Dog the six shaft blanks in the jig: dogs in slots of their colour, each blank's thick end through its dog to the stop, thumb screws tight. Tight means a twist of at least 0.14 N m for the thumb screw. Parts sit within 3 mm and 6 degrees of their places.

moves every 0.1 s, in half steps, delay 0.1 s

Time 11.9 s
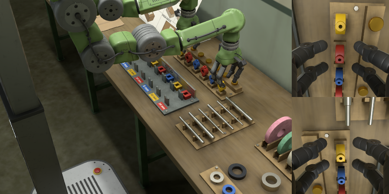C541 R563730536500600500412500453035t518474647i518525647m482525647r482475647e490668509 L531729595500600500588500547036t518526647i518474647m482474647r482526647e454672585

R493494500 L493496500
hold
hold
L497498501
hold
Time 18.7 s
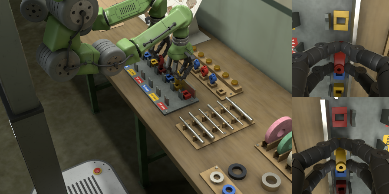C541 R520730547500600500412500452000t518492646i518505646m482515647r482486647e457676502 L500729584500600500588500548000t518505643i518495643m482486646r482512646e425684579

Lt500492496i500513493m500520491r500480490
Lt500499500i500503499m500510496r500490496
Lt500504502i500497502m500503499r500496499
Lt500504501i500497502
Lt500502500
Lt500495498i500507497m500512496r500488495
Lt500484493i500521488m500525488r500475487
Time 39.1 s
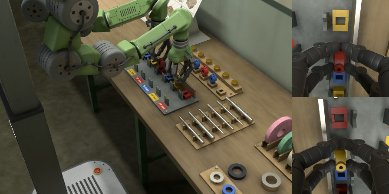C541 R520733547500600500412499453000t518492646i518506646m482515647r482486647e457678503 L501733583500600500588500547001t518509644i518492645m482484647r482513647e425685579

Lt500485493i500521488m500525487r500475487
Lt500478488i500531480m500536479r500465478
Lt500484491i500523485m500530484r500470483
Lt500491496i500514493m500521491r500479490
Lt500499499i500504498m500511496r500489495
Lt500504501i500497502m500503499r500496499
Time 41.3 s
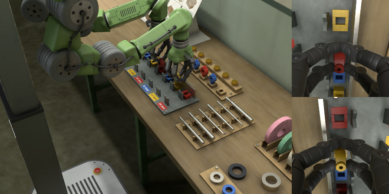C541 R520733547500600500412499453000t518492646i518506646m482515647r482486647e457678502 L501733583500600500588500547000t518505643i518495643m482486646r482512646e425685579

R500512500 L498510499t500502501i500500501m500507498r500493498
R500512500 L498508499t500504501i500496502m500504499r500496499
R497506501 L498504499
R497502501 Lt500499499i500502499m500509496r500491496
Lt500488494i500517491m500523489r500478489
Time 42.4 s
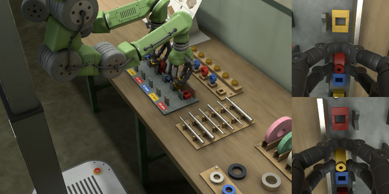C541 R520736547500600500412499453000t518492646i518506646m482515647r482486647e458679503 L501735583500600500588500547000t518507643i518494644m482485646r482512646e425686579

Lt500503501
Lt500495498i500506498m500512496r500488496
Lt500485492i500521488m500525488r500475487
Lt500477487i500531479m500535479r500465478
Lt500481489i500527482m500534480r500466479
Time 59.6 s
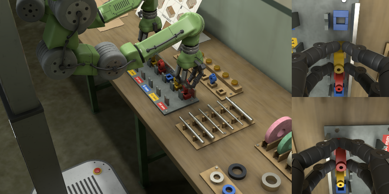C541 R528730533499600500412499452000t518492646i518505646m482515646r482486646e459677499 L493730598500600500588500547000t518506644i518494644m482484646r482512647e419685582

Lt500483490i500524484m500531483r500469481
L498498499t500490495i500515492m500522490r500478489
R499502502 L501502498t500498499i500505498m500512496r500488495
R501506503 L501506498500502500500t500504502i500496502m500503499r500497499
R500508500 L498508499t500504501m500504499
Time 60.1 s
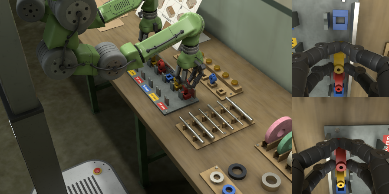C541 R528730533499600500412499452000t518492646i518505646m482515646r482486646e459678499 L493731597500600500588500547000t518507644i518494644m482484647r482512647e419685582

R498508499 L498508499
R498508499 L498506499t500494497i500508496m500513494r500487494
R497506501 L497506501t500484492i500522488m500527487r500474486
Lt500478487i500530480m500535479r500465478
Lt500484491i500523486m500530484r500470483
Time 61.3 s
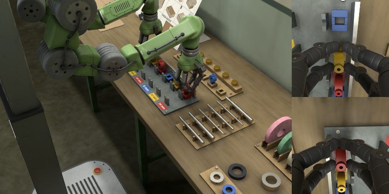C541 R528733533499600500412499452000t518492646i518505646m482515646r482486646e459679499 L493733597500600500588500547000t518508644i518493645m482484646r482512647e419686582

Lt500478487i500530480m500535480r500465478
Lt500482490i500525484m500532483r500469481
Lt500490495i500516492m500523490r500478489
Lt500497499i500506498m500513495r500487495
Lt500504502i500497502m500504499r500497499
Lt500504501
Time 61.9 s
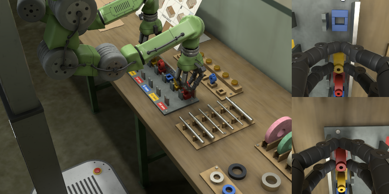C541 R528733533499600500412499452000t518492646i518505646m482515646r482486646e459679499 L493733597500600500588500547000t518507644i518494644m482484646r482512647e419686582

Li500497501
Lt500497498i500504498m500509496r500491496
Lt500487493i500518490m500522489r500477488
Lt500478488i500529481m500534481r500466479
Lt500481490i500526483m500532482r500467480
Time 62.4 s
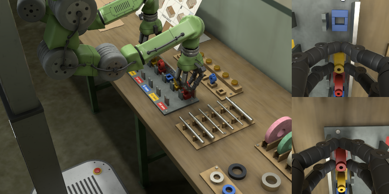C541 R528733533499600500412499452000t518492646i518505646m482515646r482486646e459679499 L493733597500600500588500547000t518506643i518495643m482485646r482511646e419686582

Lt500489495i500516491m500523489r500476488
Lt500497498i500507497m500514495r500486494
Lt500504501i500497502m500503499r500496499
Lt500504501i500496502
Li500497501
Lt500497499i500503498m500509497r500491496
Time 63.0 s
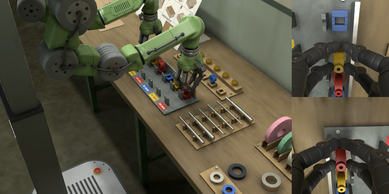C541 R528733533499600500412499452000t518492646i518505646m482515646r482486646e459679499 L493733597500600500588500547001t518509644i518492645m482484646r482512647e419686582

Lt500487494i500518490m500523490r500478489
Lt500478488i500530481m500534481r500466479
Li500527482m500534480
Lt500488494i500518490m500525488r500475487
Lt500495498i500509496m500516494r500484493
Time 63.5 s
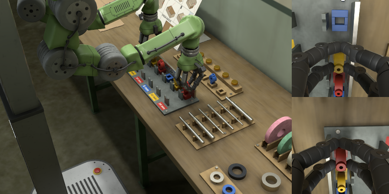C541 R528733533499600500412499452000t518492646i518505646m482515646r482486646e459679499 L493733597500600500588500547000t518505643i518495643m482485646r482511646e419686582

Ri500497498 Lt500502501i500499501m500506498r500494498
Lt500504501i500496502m500504499r500496499
hold
hold
Lt500490495i500513493m500519492r500481491
Lt500480489i500527483m500531483r500469481
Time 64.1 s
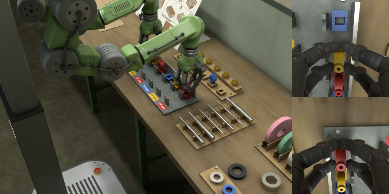C541 R528733533499600500412499452000t518492646i518505646m482515646r482486646e459679499 L493733597500600500588500547002t518509645i518492645m482484647r482512647e419686582

Lt500479488i500529480m500535479r500465478
Lt500487494i500519489m500526487r500474486
Lt500495497i500510495m500517493r500483492
Lt500502501i500500501m500507498r500493498
Lt500504501i500496502m500504499r500496499
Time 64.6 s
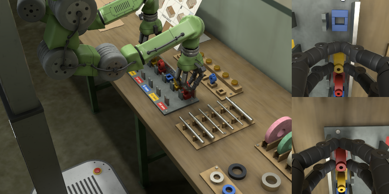C541 R528733533499600500412499452000t518492646i518505646m482515646r482486646e459679499 L493733597500600500588500547000t518507643i518495644m482484646r482511646e419686582

hold
hold
Lt500491497i500512494m500518493r500483492
Lt500481491i500525485m500530484r500470483
Lt500479488i500529480m500535479r500465478
Lt500486492i500521487m500528485r500472484
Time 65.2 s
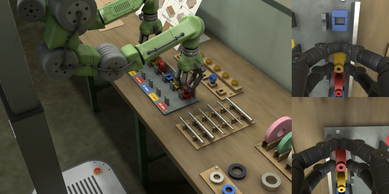C541 R528733533499600500412499452000t518492646i518505646m482515646r482486646e459679499 L493733597500600500588500547000t518505643i518495643m482485646r482511646e419686582

Lt500494496i500512494m500519492r500481491
Lt500501500i500502500m500509497r500491496
Rt500503499i500496498 Lt500504501i500496502m500503499r500496498
Lt500504501
Lr500495498
Lt500493497i500509495m500515494r500485493
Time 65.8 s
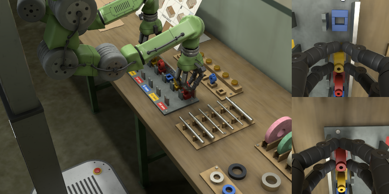C541 R528733533499600500412499452000t518492646i518505646m482515646r482486646e459679499 L493733597500600500588500547002t518510644i518492645m482484647r482512646e419686582

Rt500502499i500496498 Lt500483491i500523486m500528486r500473485
R498500499i500496499 L498500499t500477488i500530480m500536479r500465478
R498508499 L498506499t500485493i500521488m500528486r500472485
R497512498 L498510499t500493497i500511495m500519492r500481492
R497512498 L497510501t500501500i500502500m500509497r500491497
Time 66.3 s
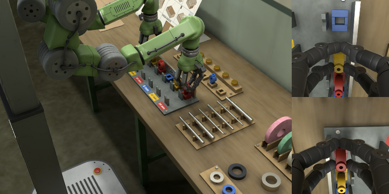C541 R528734533499600500412499452000t518492646i518505646m482515646r482486646e459679499 L493734597500600500588500547000t518505643i518495643m482485646r482511646e419687582

R497506501 L497506501t500504501i500497502m500503499r500496499
Li500497502
hold
R498498499 Lt500492497i500510495m500516494r500484493
Lt500482491i500524485m500529485r500472484
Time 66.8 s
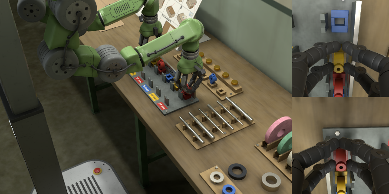C541 R528735533499600500412499452000t518492646i518505646m482515646r482486646e459680499 L493735597500600500588500547001t518509644i518492645m482484646r482512646e419687582

Lt500479488i500529480m500535480r500465479
Lt500486492i500521487m500528486r500472485
L498500499t500493496i500512494m500519492r500481491
Lt500501500i500502500m500509497r500491497
Lt500504501i500496502m500504499r500497499
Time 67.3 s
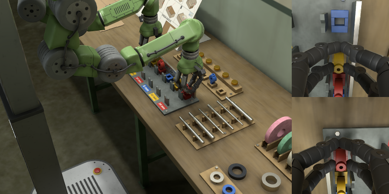C541 R528735533499600500412499452000t518492646i518505646m482515646r482486646e459680499 L493735597500600500588500547000t518506643i518495644m482485646r482511646e419687582

Lt500504501m500504499
Lt500502501
Lt500492497i500510495m500516494r500484493
Lt500482491i500524485m500528485r500472484
Lt500478488i500530480m500535480r500465479
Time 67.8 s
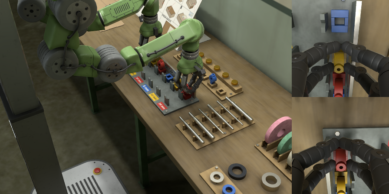C541 R528735533499600500412499452000t518492646i518505646m482515646r482486646e459680499 L493735597500600500588500547000t518506643i518495643m482485646r482511646e419687582

Lt500486493i500520488m500527487r500473486
Lt500494497i500511495m500518493r500482492
Rt500502499 Lt500501500i500501500m500508498r500492497
Lt500504501i500497502m500504499r500496499
Lm500504499r500496499
hold
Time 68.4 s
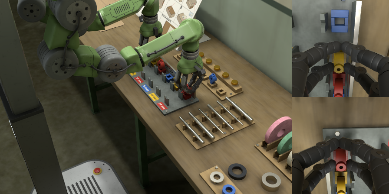C541 R528735533499600500412499452000t518492646i518505646m482515646r482486646e459680499 L493735597500600500588500547000t518509644i518493645m482484646r482512646e419687582

Lt500491496i500512494m500517493r500483492
Lt500482491i500525485m500530485r500471484
Lt500479488i500529480m500535480r500465479
Lt500485492i500522486m500529485r500471484
Lt500492496i500512493m500520491r500480491
Lt500500499i500503499m500510497r500490497
Lt500504501i500496501m500503499r500496499
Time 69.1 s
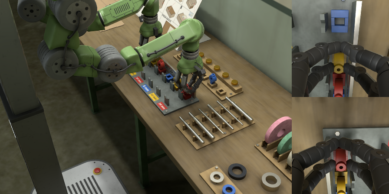C541 R528735533499600500412499452000t518492646i518505646m482515646r482486646e459680499 L493735597500600500588500547000t518506643i518495644m482485646r482511646e419687582

Lt500504501i500496501
Li500497501
Lt500493497i500510495m500516494r500484493
Lt500482491i500524486m500529485r500472484
Lt500478488i500530480m500536479r500466478
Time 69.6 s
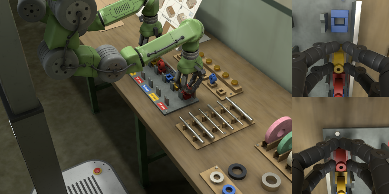C541 R528735533499600500412499452000t518492646i518505646m482515646r482486646e459680499 L493735597500600500588500547000t518507643i518495643m482484646r482511646e419687582

Lt500484491i500523486m500531484r500470483
Lt500491496i500514493m500522491r500479490
Lt500498499i500505498m500512496r500488495
Lt500504501i500496502m500504499r500497499
Lt500504501m500504499
hold
Lt500495498i500506497m500512495r500488495
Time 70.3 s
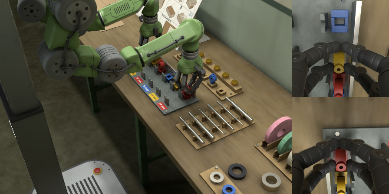C541 R528735533499600500412499452000t518492646i518505646m482515646r482486646e459680499 L493735597500600500588500547001t518509644i518492645m482484646r482512646e419687582

Lt500485493i500521489m500525488r500475488
Lt500477488i500530480m500535480r500465479
Lt500483491i500524486m500531484r500470483
Lt500491495i500515492m500522490r500479489
Lt500498499i500505498m500512496r500488495
Lt500504501i500496502m500503499r500497499
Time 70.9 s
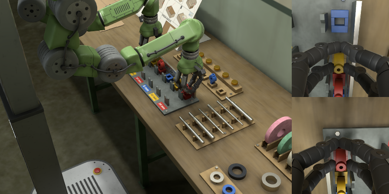C541 R528735533499600500412499452000t518492646i518505646m482515646r482486646e459680499 L493735597500600500588500547000t518506643i518495643m482485646r482511646e419687582

Lt500504501r500496499
Lm500504499
Lt500493497i500510495m500516494r500484493
Lt500482491i500524486m500529486r500472485
Lt500478488i500530480m500535480r500465479
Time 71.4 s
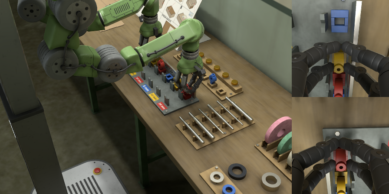C541 R528735533499600500412499452000t518492646i518505646m482515646r482486646e459680499 L493735597500600500588500547000t518506643i518495643m482485646r482511646e419687582

Lt500485492i500521487m500528485r500472484
Lt500493496i500512494m500519492r500481491
Lt500500499i500502500m500509497r500491497
Lt500504501i500496502m500503499r500496499
Lm500504499
hold
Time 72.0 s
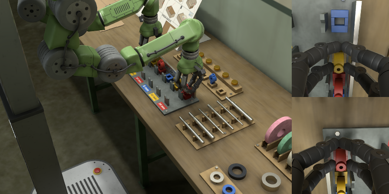C541 R528735533499600500412499452000t518492646i518505646m482515646r482486646e459680499 L493735597500600500588500547000t518509644i518493645m482484646r482512646e419687582

Lt500493497i500509495m500515494r500486493
Lt500483492i500523486m500528486r500473485
Lt500478488i500530480m500536479r500465478
Lt500483490i500525484m500532482r500469481
Lt500490494i500516491m500523489r500477488
Lt500497498i500507497m500514495r500486494
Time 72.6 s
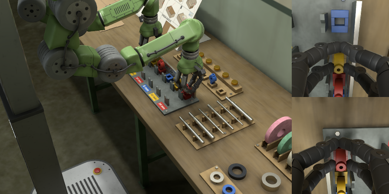C541 R528735533499600500412499452000t518492646i518505646m482515646r482486646e459680499 L493735597500600500588500547000t518505643i518495643m482485646r482511646e419687582

Lt500502500i500501500m500509497r500491497
Rt500497500i500503500m500499499r500501499 Lt500507501i500494501m500504498r500497498
Rt500488501i500514501m500506500r500493500 Lt500517502i500483503m500496500r500507500
Rt500484501i500520501m500510500r500489500 Lt500522502i500476503m500490500r500513500
Rt500486500i500518500m500510500r500489500 Lt500517502m500490501r500514501
Rt500492500i500511500 Lt500508501i500489501r500510501
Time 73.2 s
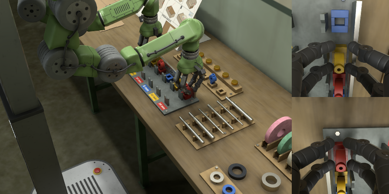C541 R528735533500600500412499452024t518479647i518519647m482521646r482480646e459680499 L493735597500600500588500547032t518525645i518477646m482479646r482520646e419687582

Rt500497500r500495501 Lt500501500i500497500r500504500
Rr500497500 Lt500499500m500499500r500502500
Rr500497500 Lt500498500i500501500
Rr500497501
Li500502500
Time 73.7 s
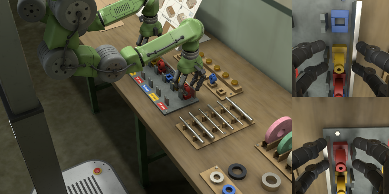C541 R528735533499600500412499452036t518474647i518526647m482526646r482474646e459680499 L493735597500600500588500547041t518528646i518471647m482474647r482526646e419687582

hold
Lt500499500
R498498499 L498496499
R498492499 L498490499t500499501i500501500
R498474499 L498474499
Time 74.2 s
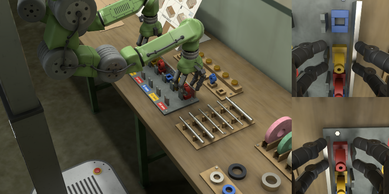C541 R528735533499600500412499452036t518474647i518526647m482526646r482473647e459680499 L493735597500600500588500547038t518527646i518473647m482474647r482526646e419687582

R501460503r500501500 L501462498
R513464510 L521466492
R527478517 L546482484500498500500
R545492526 L572494474
R560498532 L593498468
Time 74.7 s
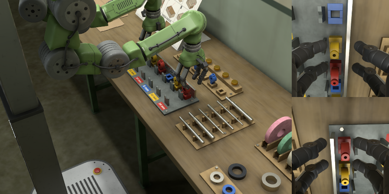C541 R532728535499600500412499452036t518474647i518526647m482526646r482473647e465676503 L500728595500600500588500547037t518526647i518474647m482474647r482526646e428682583

R566500538 L603498467
R564498537 L602498465
R561496535 L599496465
R559496534 L595494465
R549496531 L579496471
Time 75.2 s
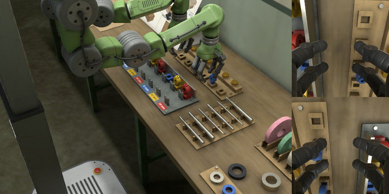C541 R549728545499600499412498452036t518474647i518526647m482526646r482473647e482671511 L527729586499600500588501547037t518526647i518474647m482474647r482526646e453672581

R536498522 L560498479499498497500
R518504513 L532502490
R502506504 L509506496
R496504500 L496506500
hold
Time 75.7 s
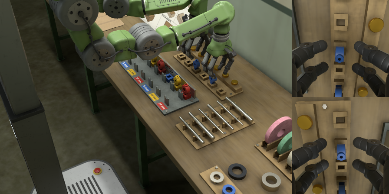C541 R556729549499600500412499452036t518474647i518526647m482526646r482473647e487670514 L538730583499600500588501548037t518526647i518474647m482474647r482526646e460667579

hold
hold
hold
hold
hold
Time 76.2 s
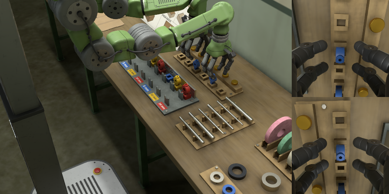C541 R556730549499600500412499452036t518474647i518526647m482526646r482473647e487670514 L538730582500600500588500548037t518526647i518474647m482474647r482526646e460667580

hold
L494496501
hold
hold
hold
R497510501t500505500i500495500m500496500r500506499 L497512501t500494500i500505500m500505500r500496500
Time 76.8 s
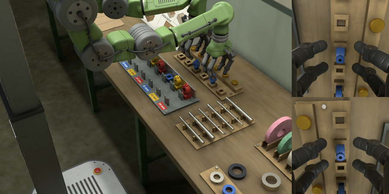C541 R556729549499600500412499452036t518474647i518526647m482526646r482473647e487670514 L538729583500600500588500548037t518526647i518474647m482474647r482526646e460667580

R497522501500502500500 L497524501500502500500
R497528501t500505500i500495500r500506500 L497528501t500494500i500505500m500505500r500495500
R497524501t500505500i500495500m500496500r500505500 L497524501t500494500i500505500m500505500r500496500
R497516501t500505500i500495500m500496500r500505500 L497518501t500494500i500505500m500505500r500496500
R496508500t500505500i500495500m500496500r500505500 L496510500t500494500i500505500m500505500r500496500
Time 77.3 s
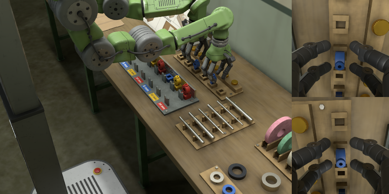C541 R556735549499600500412499453023t518481647i518520647m482521646r482481647e487672514 L538736583499600500588501547022t518518647i518480647m482480647r482521646e461669580

R496502500t500505500i500495500m500496500r500505500 L496502500t500494500i500505500m500505500r500496500
Rt500505500i500495500m500496500r500505500 Lt500494500i500505500m500505500r500496500
R497498501t500505500i500495500m500496501r500505500 Lt500494500i500505500m500505500r500496500
Rt500505500i500495500m500496500r500501500 Lt500494500i500505500m500506500r500496500
Rt500505500i500495500m500501500 Lt500495500i500505500m500501500r500501500
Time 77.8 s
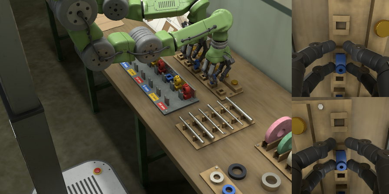C541 R556736549499600500412499453008t518489647i518512647m482516647r482486647e487673514 L538736583500600500588500547006t518509647i518487647m482486647r482516647e460669580

Rt500505500i500494500m500501500 Li500505500r500501500
Rt500505500i500494500m500501500 Li500505500m500500499
Rt500502499i500496498m500495499r500505498 Lt500499499m500503499r500499499
Rt500509495i500486492m500484494r500517493 Lt500492496i500510495m500512495r500489496
Rt500503497i500494496m500492497r500508497 Lt500484491i500521488m500524489r500477490
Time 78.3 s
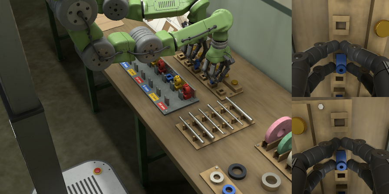C541 R556736549499600500412499453000t518494647i518507647m482516647r482486647e487673514 L538737583500600500588500547000t518505647i518492647m482487647r482517646e460669580

Rt500502499i500497498m500495498r500505498 Lt500489495i500513493m500515494r500486495
Rt500501499 L497498501t500497499i500503498m500505498r500495499
Ri500497499 L497496501
R497490501t500502499 L497490501i500503498
R497480501 L496480502t500498498m500506498r500495498
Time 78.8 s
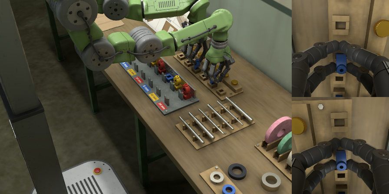C541 R556736549499600500412499453000t518493646i518507646m482515646r482487646e487673514 L538736583500600500588500547000t518504646i518492646m482488647r482516647e460669580

R497460501 L497460501
R493446500 L492446502
R478440505 L474440512
R459448510 L449450525
R437468518 L425468541
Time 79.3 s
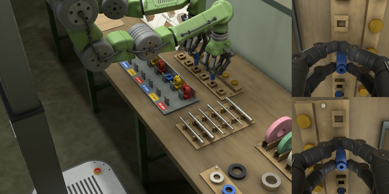C541 R554725550500600500412500453000t518493646i518507646m482515646r482487646e484669514 L535725584500600500588500547000t518505646i518492646m482488647r482516647e456669581

R422488522 L407488551
R417498524 L398498554
R418498522e449508492 L400500555500502500500e458520511
R418498522 L400500555i500503499
R418498522 L400502555
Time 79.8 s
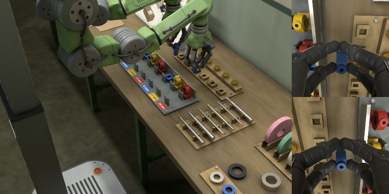C541 R534722555500600500412500453000t518493646i518507646m482515646r482487646e469672511 L512722597501600500588500547000t518505646i518492646m482488647r482516647e434678585

R416500521 L398504554
R420498519500502500500 L402500555
R433500517 L416500544
R449504513 L437506534501502503500
R474520507 L466524517
